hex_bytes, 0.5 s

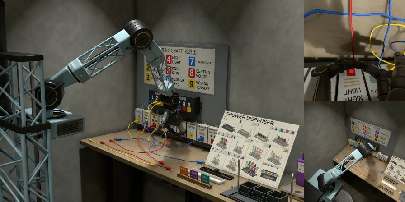R 142 633 2276, 16 89 43, -74 -17 64, 0, tips 0 -14 159, 30 115 165, 0 7 161, -30 114 166. Base. Camera 700, 0 18 98, 100 0 0

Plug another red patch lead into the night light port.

7CE7F681E800800800FFF8008008008008067FF80080080080080D803800800800
